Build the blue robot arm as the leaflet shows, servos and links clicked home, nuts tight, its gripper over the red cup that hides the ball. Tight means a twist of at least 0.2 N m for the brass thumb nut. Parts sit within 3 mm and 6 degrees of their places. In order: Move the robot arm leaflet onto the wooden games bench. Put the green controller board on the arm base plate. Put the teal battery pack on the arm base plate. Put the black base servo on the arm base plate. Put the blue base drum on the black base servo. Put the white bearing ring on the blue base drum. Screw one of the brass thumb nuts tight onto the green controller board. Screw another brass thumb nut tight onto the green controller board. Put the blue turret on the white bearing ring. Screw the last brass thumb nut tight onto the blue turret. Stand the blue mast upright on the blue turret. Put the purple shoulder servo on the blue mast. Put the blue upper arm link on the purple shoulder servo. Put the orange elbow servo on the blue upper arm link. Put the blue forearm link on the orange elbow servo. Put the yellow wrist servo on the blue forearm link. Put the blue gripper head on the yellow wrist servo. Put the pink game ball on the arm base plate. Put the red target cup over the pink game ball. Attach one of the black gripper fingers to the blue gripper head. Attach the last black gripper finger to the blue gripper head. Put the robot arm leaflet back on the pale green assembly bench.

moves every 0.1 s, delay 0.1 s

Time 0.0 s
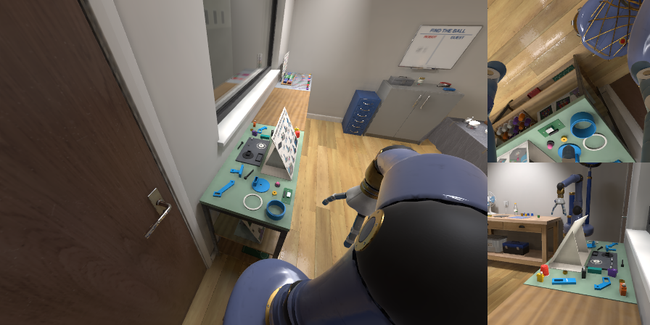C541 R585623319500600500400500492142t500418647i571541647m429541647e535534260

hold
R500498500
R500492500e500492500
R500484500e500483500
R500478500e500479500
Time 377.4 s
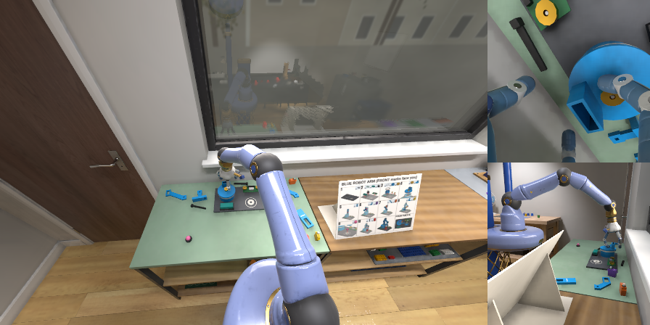C541 R477682414499597523418512445081t500450647i542520646m457525647e516585338

R496500493i502509501
R494499495i502509500
R493499496i500509500
R494500497i497506500
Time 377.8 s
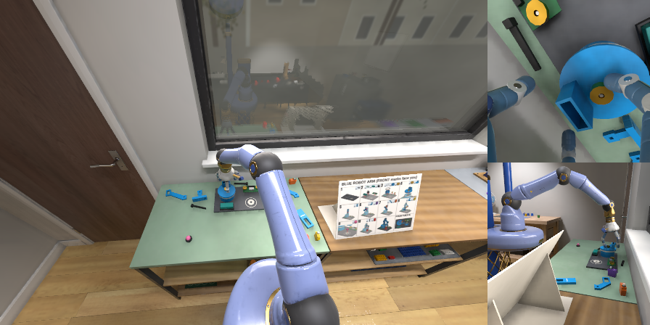C541 R476682412499597523418512444086t500450647i547526647m457525647e516583338

R495500498i496504500
R495500499i497499500
R495500500i499495500
R494500501
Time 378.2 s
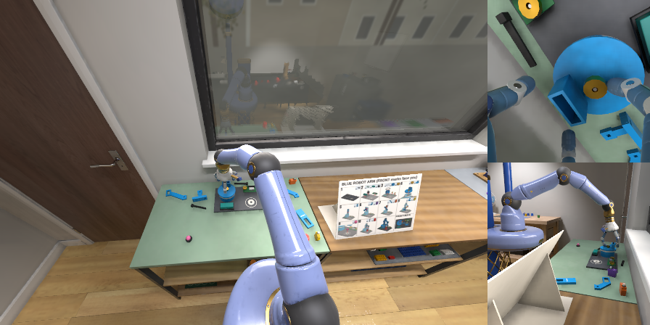C541 R474683411499597523417512445086t500450647i544530647m457525647e515583337

R494499502i499495500
R495499503
R497500504i497496499
R498500504
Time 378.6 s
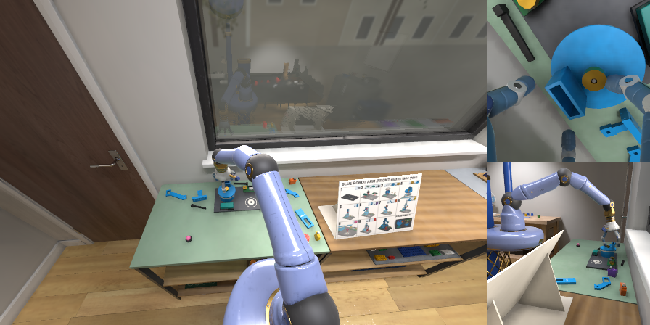C541 R471682412499597523417512445086t500450647i545526647m457525647e513585338

R498500505i496496500
R498500506
R500500507i495496500
R501500507i494495500
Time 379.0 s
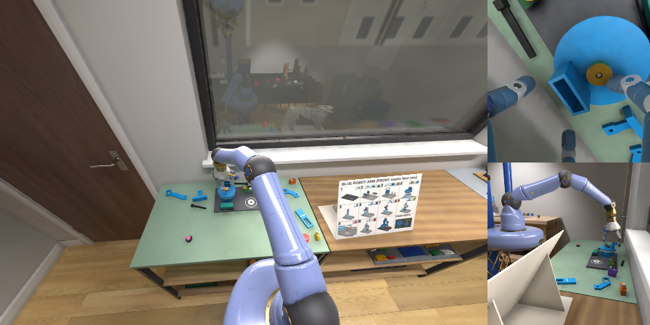C541 R470682414499597523417512445087t500450647i546527647m457525647e512587338

R501500506i493493500
Ri493491500
hold
hold
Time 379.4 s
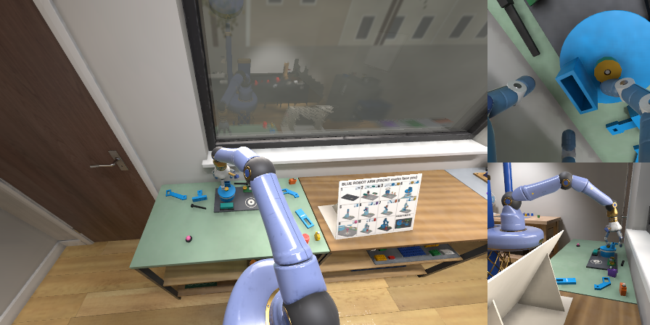C541 R470682415499597523417512445081t500450647i539525646m457525647e512589339

Ri501496500
R498496500i502496500
R492490500i503496500
R490489500i503497500
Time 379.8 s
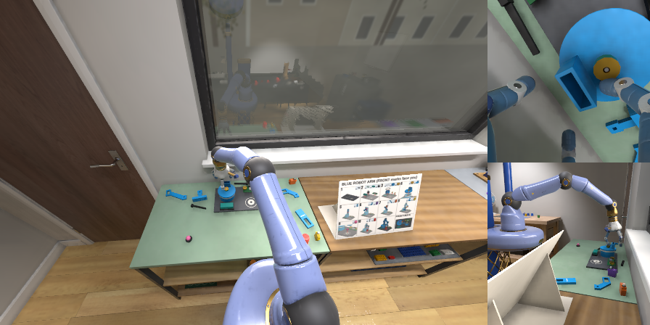C541 R469681415499597523417512445081t500450647i540523647m457525647e512589339

Ri502501500
R499498499i502504500
hold
hold
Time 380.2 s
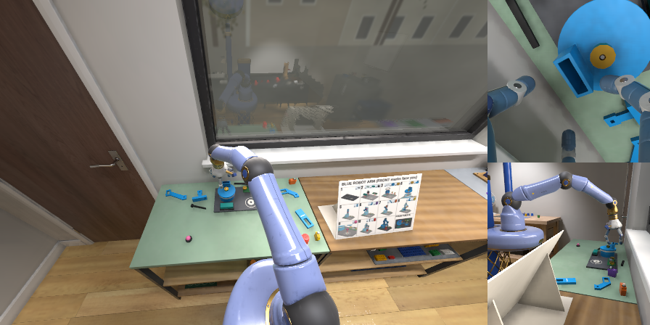C541 R467679415499597523417512445083t500450647i543523647m457525647e510588338

R513499495
R526499492i500501500
R529500500
R524504511
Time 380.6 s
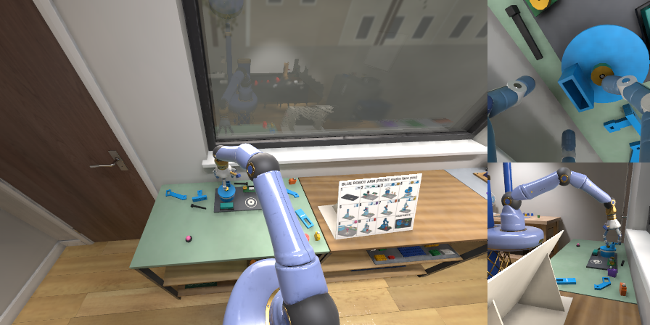C541 R474679414499597523417512445084t500450647i543525647m457525647e514584338

R514507512
R505508506
R501505502
R500502500
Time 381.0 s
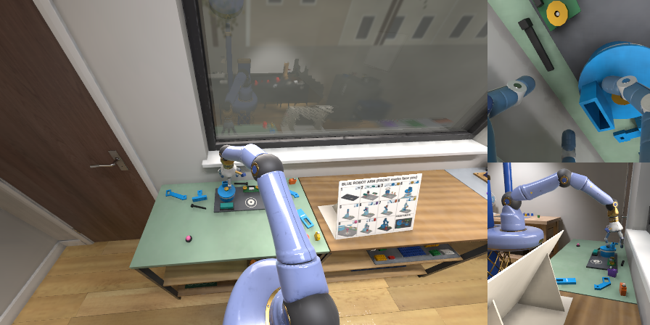C541 R479682417499597523417512445084t500450647i543525647m457525647e518586339

hold
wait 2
R498500499
R497501497
R496501496
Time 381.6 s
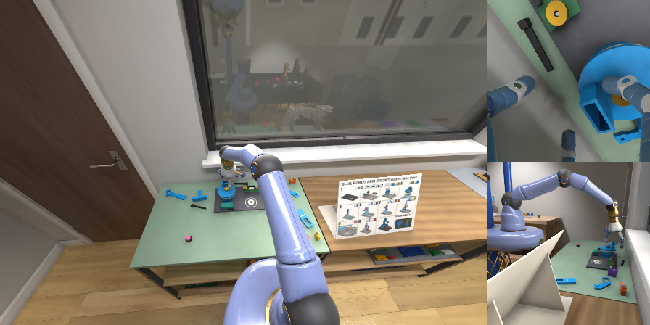C541 R479682417499597523417512445084t500450647i543525647m457525647e517586339

R495501496
R496500495
R497500494i500504500
R498500494
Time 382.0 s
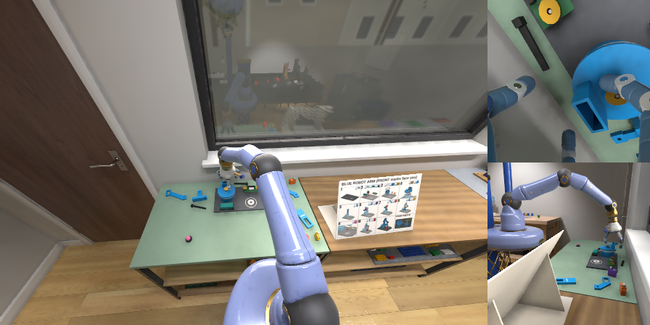C541 R477682415499597523418512445083t500450647i543521646m457525647e516586339

R498500494i501506500
R497500493i502508500
R495500493i502509500
R494499495
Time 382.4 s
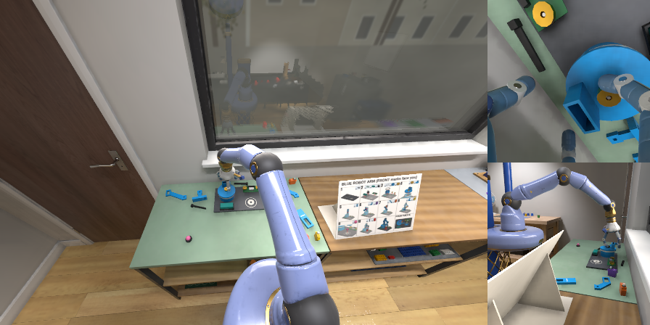C541 R477683413499597523418512445083t500450647i543521646m457525647e516583338

R494499496i499509500e501500501
R495500497e501500501
R495500498i496503500
R494499499i498497500
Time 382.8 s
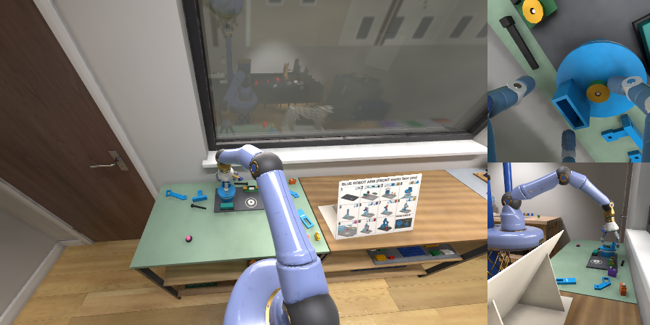C541 R475683411499597523418512445087t500450647i545530646m457525647e516583338

R494499500i499495500
R495500501i500495500
R495500502i499496500
R495500503i497497500
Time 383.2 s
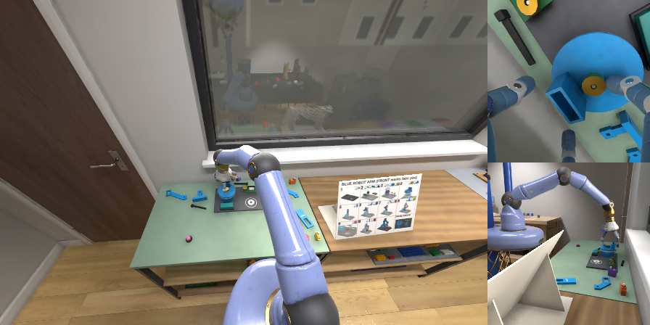C541 R473683411499597523418512445086t500450647i545527646m457525647e515584338

R496500504i496497500
R497500505i495497500
R497499505
R498500506i495496500
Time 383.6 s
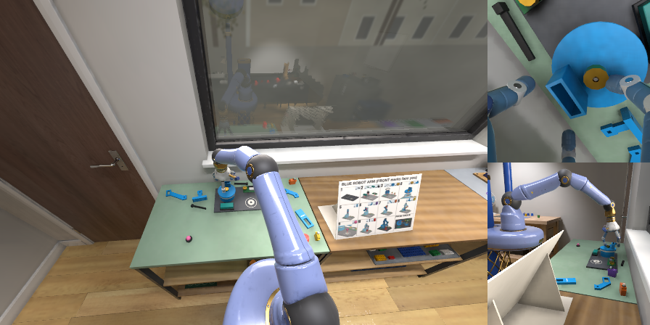C541 R471683413499597523417512445086t500450647i545527646m457525647e513586338

R500500506
R502500506i495495500
R502500505i496494500
hold
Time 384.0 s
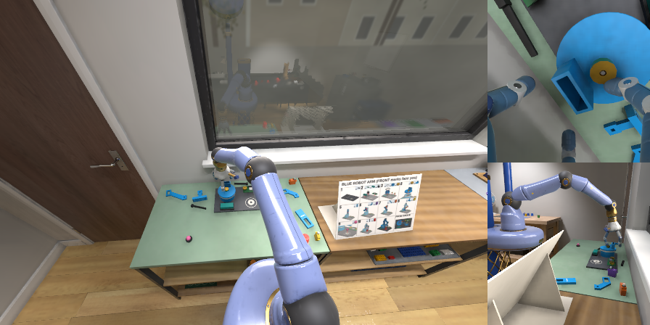C541 R470683415499597523417512445084t500450647i542527646m457525647e513589339

Ri501495501
hold
Ri502496500
R498497500i503496500
R492490500i504496500
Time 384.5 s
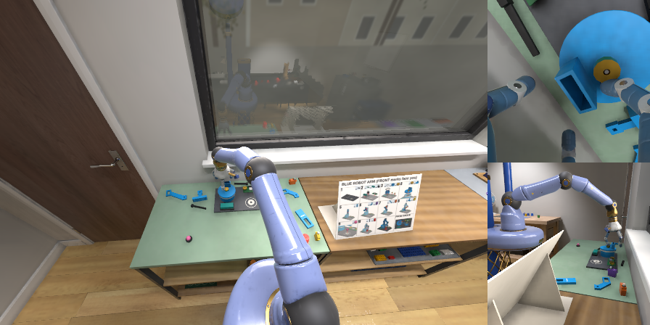C541 R470683415499597523417512445082t500450647i540525647m457525647e513589339

R490489500
R494494500i502501500
Ri501503500
Ri500504500
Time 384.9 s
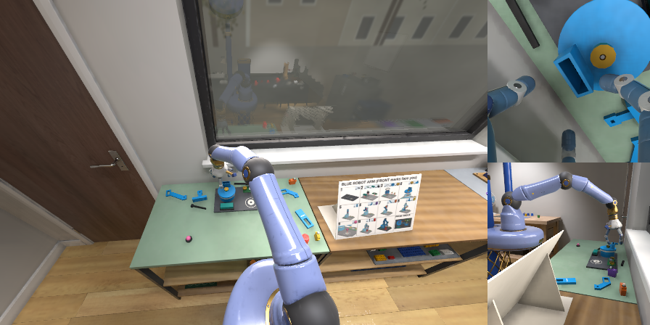C541 R467679415499597523417512445083t500450647i543522647m457525647e511589339

hold
R507499497
R520498492
R527498496
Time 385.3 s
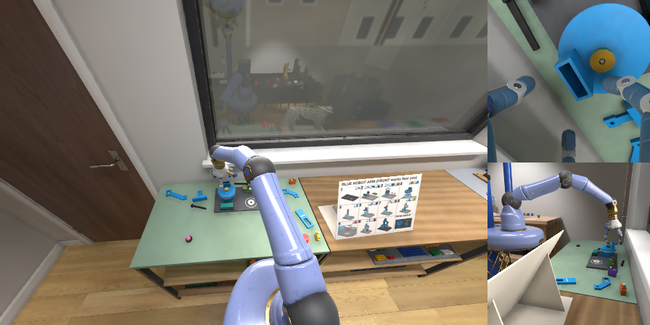C541 R469679414499597523418512445084t500450647i543525647m457525647e512588338

R527501506
R520506511
R510509509
R502508504
